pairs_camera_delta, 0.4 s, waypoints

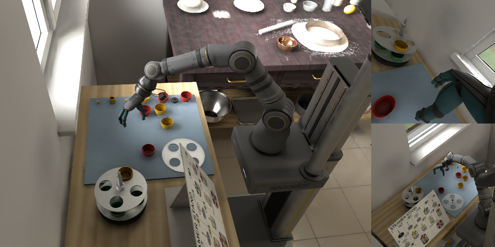R -198 -11 1286, -2 75 66, -88 30 -37, 65, tips 13 1 105, 18 78 106, 3 78 106. Base. Camera 1095, 8 -69 -72

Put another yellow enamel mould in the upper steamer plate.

position x=+5 y=-103 z=+136 rotation rx=+6.5 ry=-0.1 rz=+5.2 grip=+1 thumb thumb_x=+0 thumb_y=+0 thumb_z=+0 index index_x=+0 index_y=+0 index_z=+0 middle middle_x=+0 middle_y=+0 middle_z=+0 | base forward=+0 left=+0 turn_left=+0.0
